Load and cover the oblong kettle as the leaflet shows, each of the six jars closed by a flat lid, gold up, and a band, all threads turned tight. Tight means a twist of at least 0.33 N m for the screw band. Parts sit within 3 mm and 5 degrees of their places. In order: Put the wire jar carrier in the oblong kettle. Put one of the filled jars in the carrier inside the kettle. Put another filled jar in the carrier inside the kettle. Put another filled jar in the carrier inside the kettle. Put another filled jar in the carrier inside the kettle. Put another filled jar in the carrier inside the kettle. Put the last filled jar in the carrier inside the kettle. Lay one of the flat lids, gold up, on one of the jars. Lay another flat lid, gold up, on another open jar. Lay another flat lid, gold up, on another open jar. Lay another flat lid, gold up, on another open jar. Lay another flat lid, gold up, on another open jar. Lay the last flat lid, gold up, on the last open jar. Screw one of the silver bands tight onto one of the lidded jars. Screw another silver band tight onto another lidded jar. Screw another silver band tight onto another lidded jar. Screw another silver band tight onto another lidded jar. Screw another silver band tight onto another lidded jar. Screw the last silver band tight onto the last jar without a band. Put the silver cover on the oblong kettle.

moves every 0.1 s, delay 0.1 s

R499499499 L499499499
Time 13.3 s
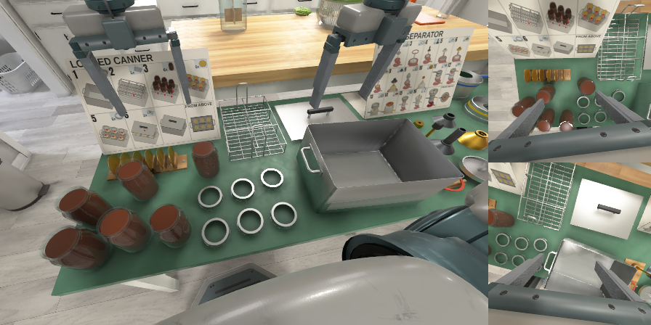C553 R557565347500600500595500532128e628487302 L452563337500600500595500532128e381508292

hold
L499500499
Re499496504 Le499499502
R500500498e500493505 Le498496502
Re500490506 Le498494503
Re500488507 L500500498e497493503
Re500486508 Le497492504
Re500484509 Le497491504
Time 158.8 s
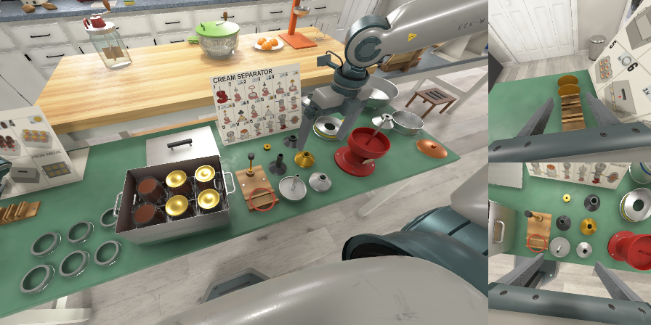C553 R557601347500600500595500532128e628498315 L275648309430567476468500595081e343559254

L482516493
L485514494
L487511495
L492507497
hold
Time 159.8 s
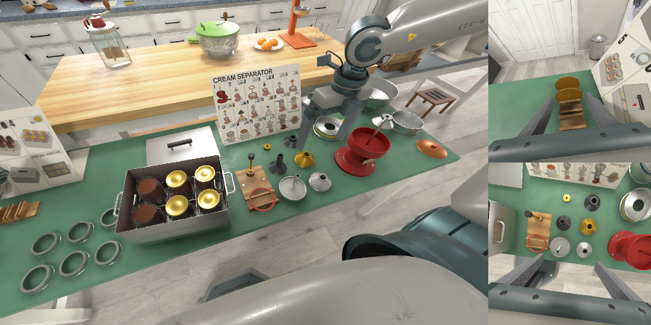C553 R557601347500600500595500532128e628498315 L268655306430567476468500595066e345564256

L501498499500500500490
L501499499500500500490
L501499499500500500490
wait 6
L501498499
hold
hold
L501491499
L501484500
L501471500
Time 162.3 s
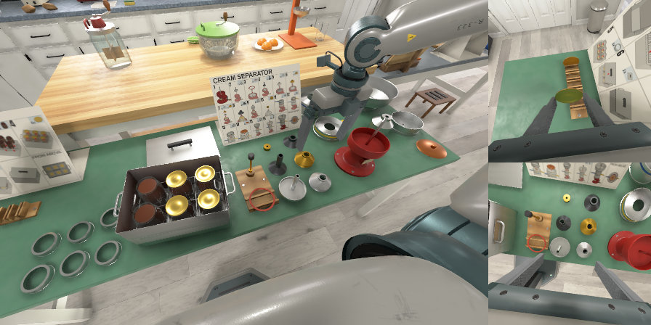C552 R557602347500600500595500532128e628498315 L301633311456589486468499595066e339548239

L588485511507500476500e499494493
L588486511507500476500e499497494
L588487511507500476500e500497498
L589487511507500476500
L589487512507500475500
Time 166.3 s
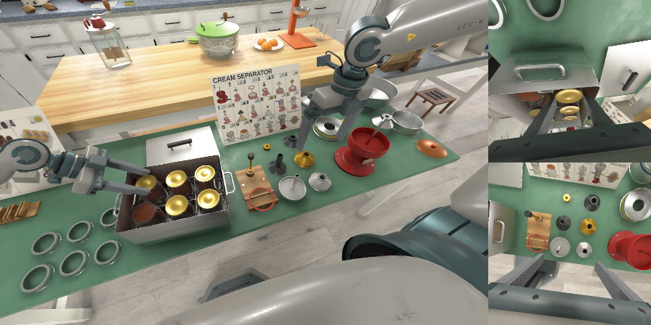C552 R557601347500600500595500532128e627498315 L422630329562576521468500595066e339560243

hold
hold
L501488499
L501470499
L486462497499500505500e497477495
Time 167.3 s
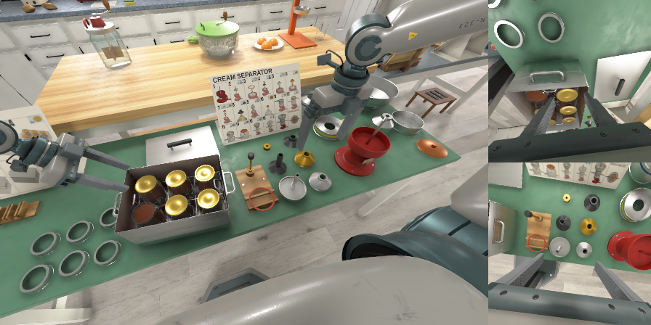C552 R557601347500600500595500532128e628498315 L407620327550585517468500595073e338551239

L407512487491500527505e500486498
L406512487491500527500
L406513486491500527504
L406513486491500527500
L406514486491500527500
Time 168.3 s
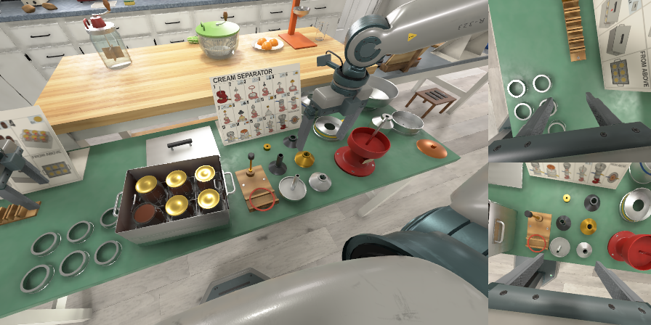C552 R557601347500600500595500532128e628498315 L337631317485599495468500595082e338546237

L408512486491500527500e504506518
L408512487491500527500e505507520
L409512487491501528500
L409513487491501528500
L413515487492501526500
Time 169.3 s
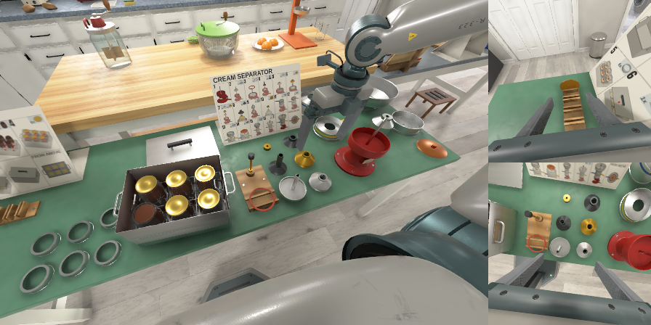C553 R557601347500600500595500532128e628498315 L273643307432569476467501594082e342557251

hold
hold
L500500499
hold
hold
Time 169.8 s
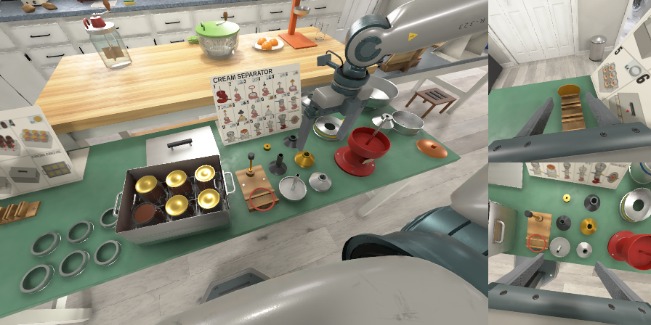C552 R557601347500600500595500532128e628498315 L268647306430567476468500595082e343560253

L494505497
L487511494
L483516493
L482517493
L485514494
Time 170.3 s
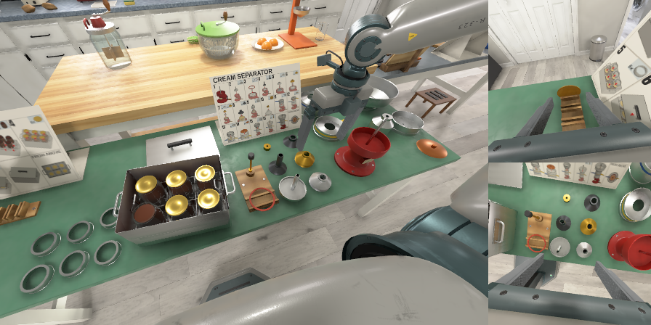C552 R557601347500600500595500532128e628498315 L265650305430567476468500595082e344562254

L488511494
L492506496
hold
hold
hold
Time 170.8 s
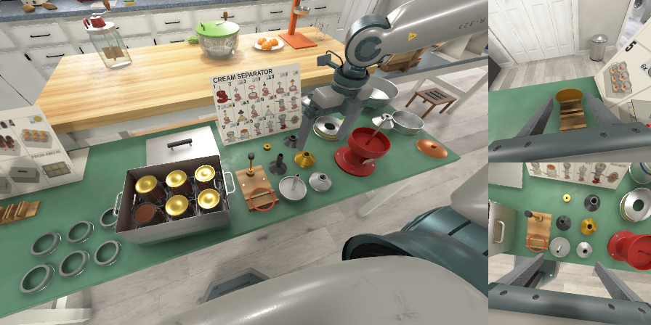C553 R557601347500600500595500532128e628498315 L260655303430567476468500595082e345566256

hold
L501499499500500501460
L501499499500500501460
L501499499500500500460
L501499500500500500490
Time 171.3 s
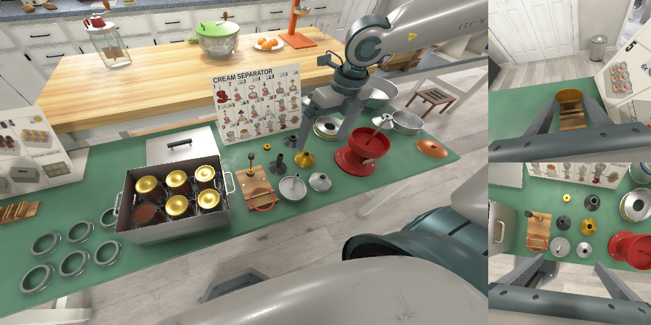C553 R557601347500600500595500532128e628498315 L260655303430567476468500595066e345566256

L501499499500500500490
L501499499500500500490
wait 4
L501492499
L501485499
L501472500
L505462499501500499500
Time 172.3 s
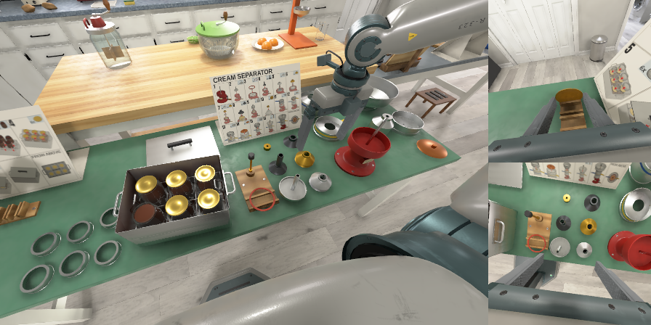C553 R557601347500600500595500532128e628498315 L260653303430567476468500595066e345566255

L523456499502500493500e489464478
L546456499502500486500
L568462499503501480500
L581469498503501477500
L588475498503501476500
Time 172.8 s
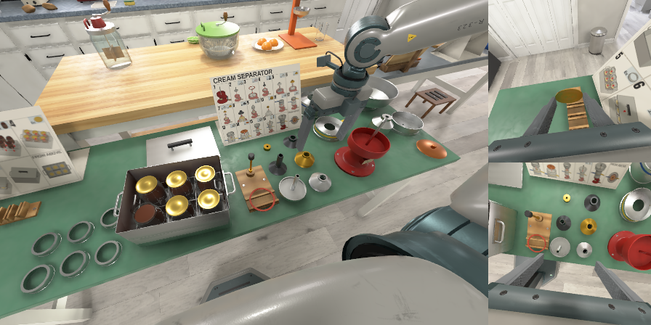C552 R557602347500600500595500532128e628498315 L273639303439576479469502595066e340553245

L592479499503501475500
L594482499504502475500
L595484499504502475500
L595485499504502475500e497493480
Re499501501 L595486499504502475500e498493485
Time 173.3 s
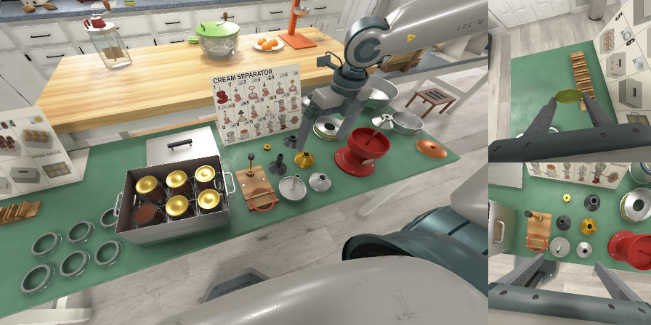C552 R557602347500600500595500532128e628498315 L307631304465592485473505596066e337547232

L596486499504502475500e499493489
L596487499504502475500
L596487499505502474500
L597487499505502474500
L596487499505502474500
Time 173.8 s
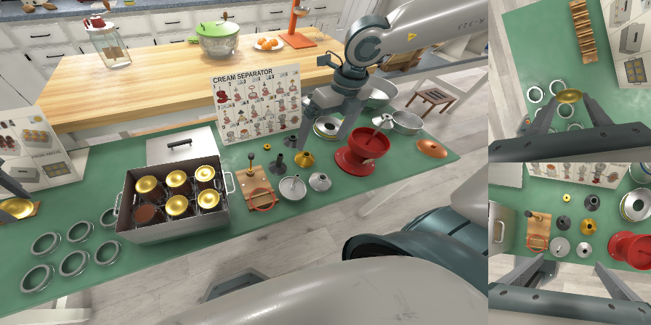C552 R557601347500600500595500532128e628498315 L343626304494600492478507597066e336544226

L597488499505502475500e500501498
L597488499505502475500
L597488500506502475500
L597488499506502475500
L597488499506502475500e499506503
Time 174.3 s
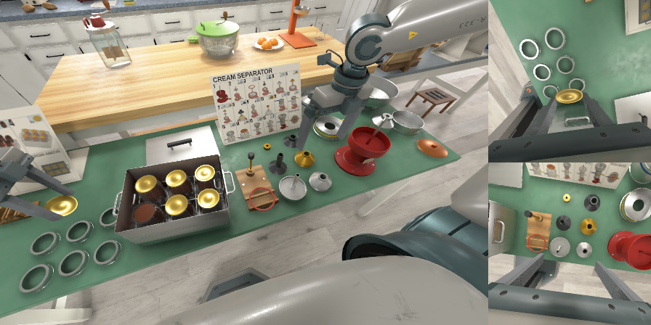C552 R557601347500600500595500532128e628498315 L379621304525597499483506598066e336545225

L596488499507501475500e501507508
L596489499507501475500e501509511
L596492499507501475500e501512513
L591495499507502476500e501514517
L568497499505501481500
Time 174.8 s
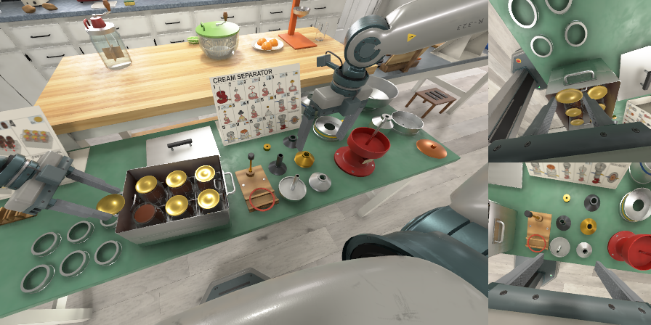C552 R557601347500600500595500532128e628498315 L415618305553585506486502599066e336548227

hold
hold
hold
hold
hold
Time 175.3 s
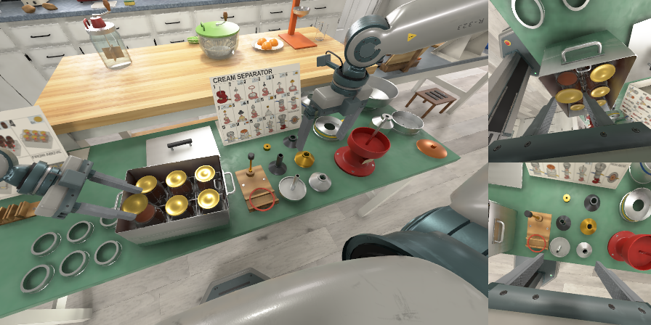C552 R557601347500600500595500532128e628498315 L428618304564576508487500599066e337551230

L501511500
L501521500500500499500
L501529499
L501530499501500498500
L501525499
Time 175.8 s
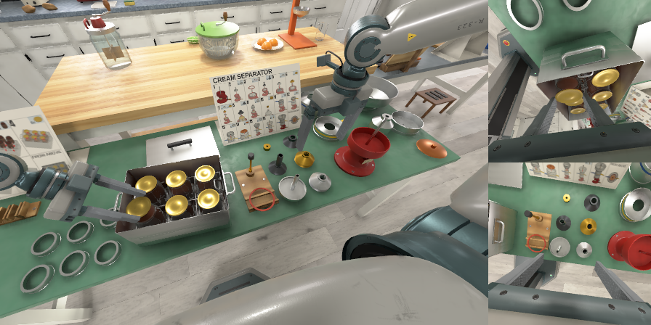C552 R557601347500600500595500532128e628498315 L428624305565576508487501599066e337553231

L500520499
L500512499
hold
hold
hold
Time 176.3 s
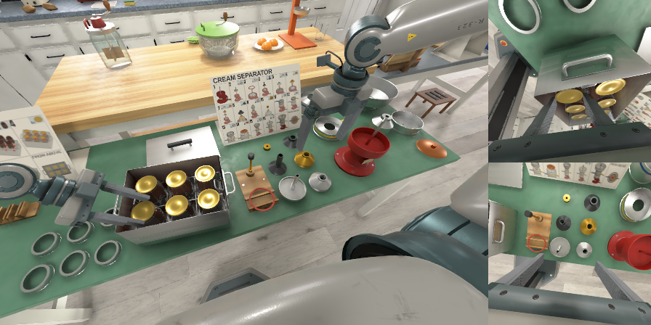C552 R557601347500600500595500532128e628498315 L428630305566575509487500599066e337557231

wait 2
R501499499
R503499499500501500500
R505498500500502500500
R507497500501503501500 L501501499500500501500
R508497501501504501500
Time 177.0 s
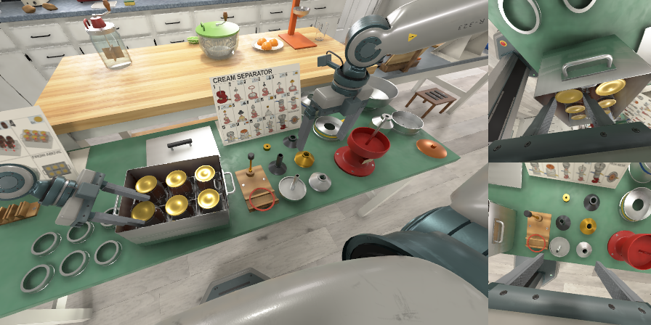C552 R558601347500600500595500532128e628498315 L428630305566575509487500599066e337557231

R510497500501505501500
R512497500501506501500e510504490
R514496500501506501500e513505487
R516496500501507502500e515506485
R517496499501508502500e517509484
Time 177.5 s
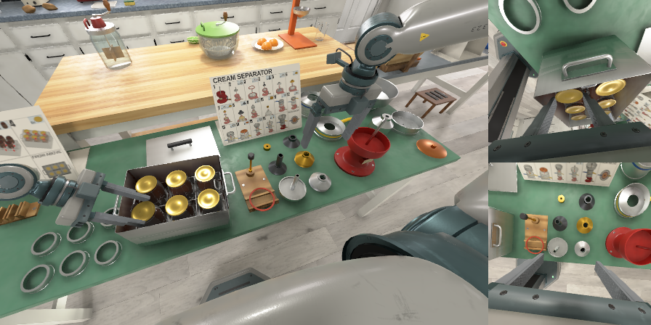C552 R561600348498600501597501525128e633500311 L428630305565575509487500599066e337557232

R518497499500509503500e518511483
R518498498500509503500
R518499498500509503500
R517500497500510504500
R516502496500510504500e520521482
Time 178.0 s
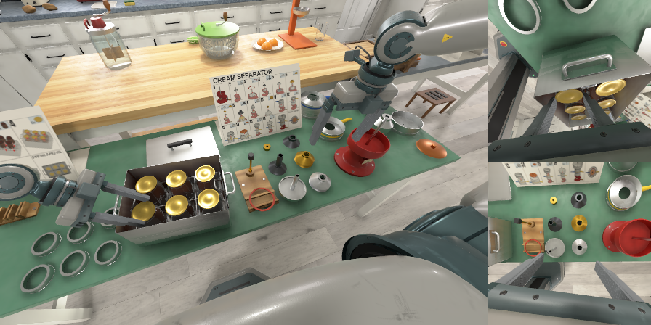C552 R568599348494600502599505515128e640505304 L428630305565575509487500599066e337557232

R514503495499510505500
R513504495499510505500
R510505494498509506500
R507507494498509507500e517532486
R504509494497508507500e516537490
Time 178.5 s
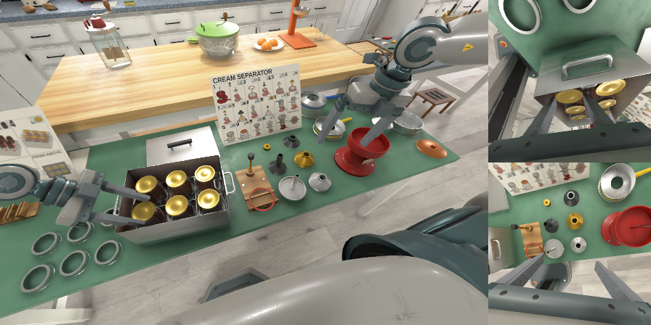C552 R573601347488599502599512501128e649515296 L428630305565575509487500599066e337557232

R501510494497508507500e515538491
R497510494497507507500e513543495
R493511494497506508500e510543497
R489511494496505508500e508546501
R485512495496503508500e505546505
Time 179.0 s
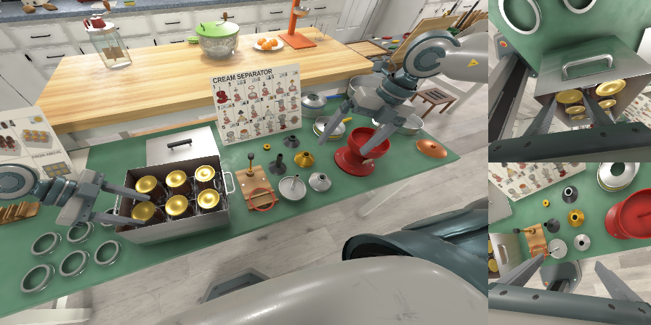C552 R573604345478598500597522490128e655530292 L428630305565575509487500599066e337557232

R481511495496502508500e502549510
R477511496496501508500 L500500499
R472509496496499507500
R469509497496498506500e491547524 Le500500503
R466507497496497506500e487545528
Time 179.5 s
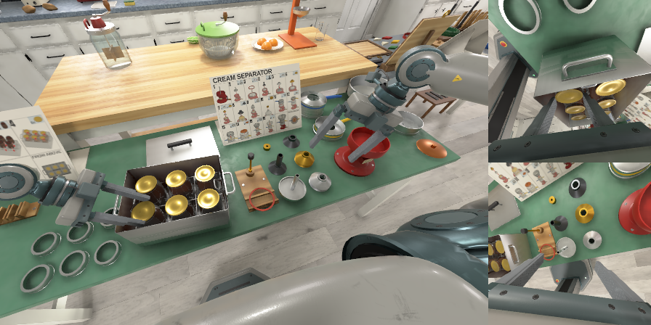C552 R566609343468595496594531486128e656546295 L428630305565575509487500599066e337557232

R465505498496496505500e485538530
R463503498497495504500e481535533
R462501498497493503500e477531537
R461499498498493503500e475526537
R461497498498492502500e473520539
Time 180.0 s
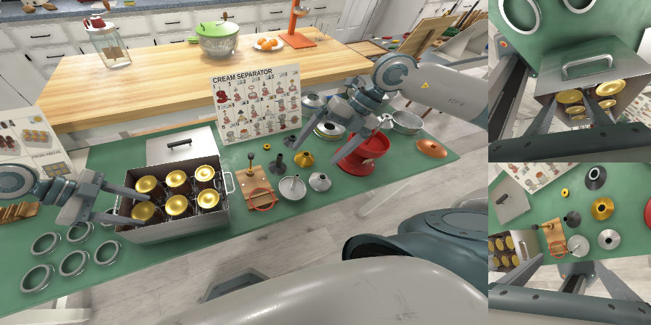C552 R553611343462592489592537489128e650561306 L428630305565575509487500599066e337557232

R462495498499492501500e470514540
R463493498500491499500e469510541
R464492498501491498500e467505541
R466491498502490497500e465500541
R467490498502490496500e466495540
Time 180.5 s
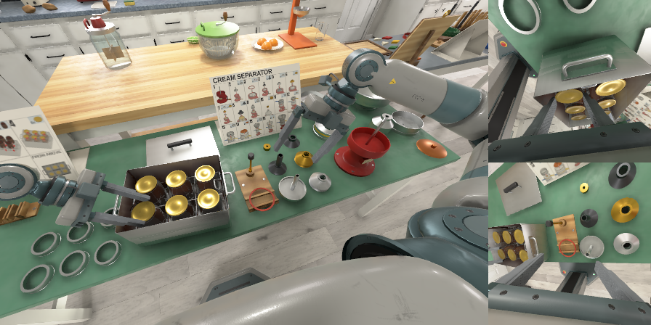C552 R539610342463592483593537499128e639567321 L428630305565575509487500599066e337557232

R470489498503491495500e465492538
R472489499503491495500e465487536
R475488499504492494500e467484533
R477488499504492493500e466481532
R480487499505492493500e466479529
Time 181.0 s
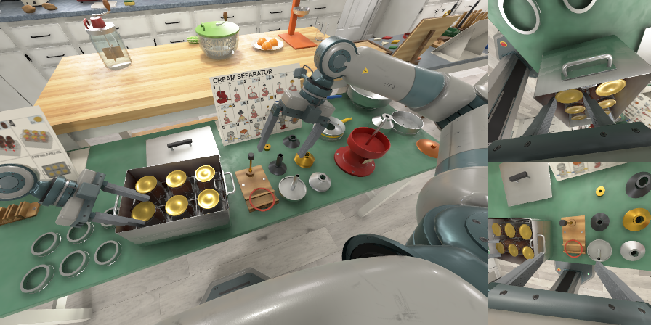C552 R527606342471594482594531512128e626564335 L428630305565575509487500599066e337557231

R482488500506493492500e466477527
R484488501506493492500e469476524
R487488501506494492500e471474521
R489488501506494493500e473474518
R490488501506495493500e475474515 Le500500501
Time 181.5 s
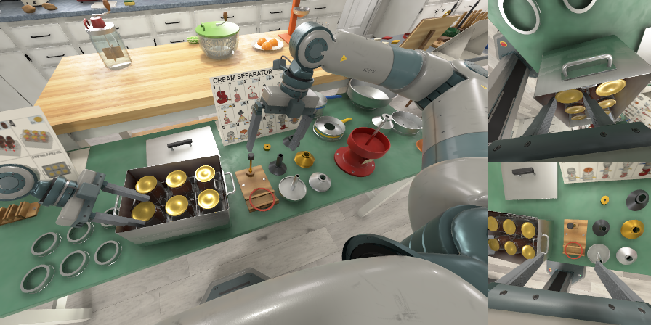C552 R520602342483598487595520523128e614555345 L428630304565575509487500599066e337557231

R492489502506496493500e477474513
R493489502506496493500e477476512
R495490502505497494500e480477509
R496490502505497494500e483480508
R497492502504498495500e484481506
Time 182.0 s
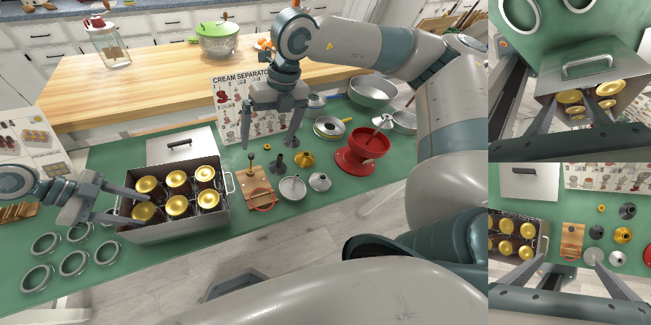C553 R517598343492600494595509529128e605545350 L428630304565575509487500599066e337557231

R498493501504498495500
R498493501503499496500
R499494501503499497500
R499495501502499498500
Re495493501
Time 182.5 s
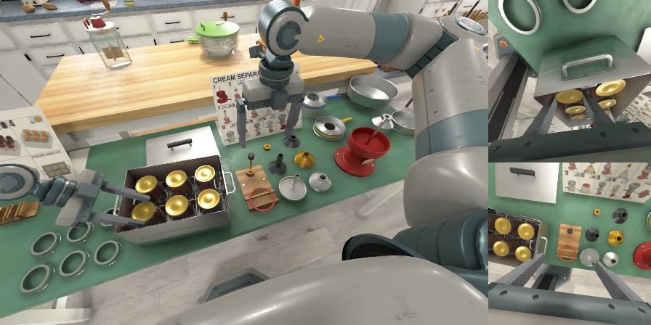C553 R516595344499600499595502532128e600539352 L428630304565575509487500599066e337557231

hold
hold
hold
hold
hold
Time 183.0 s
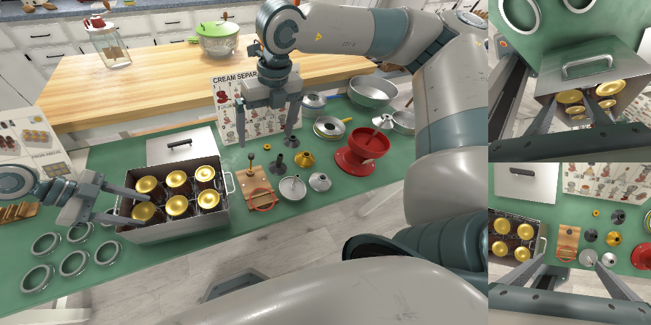C553 R515595344500600500595500533128e599537352 L428630304565575509487500599066e337557231

hold
R501499498
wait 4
L500500499500500500510
L500500499500500500507
hold
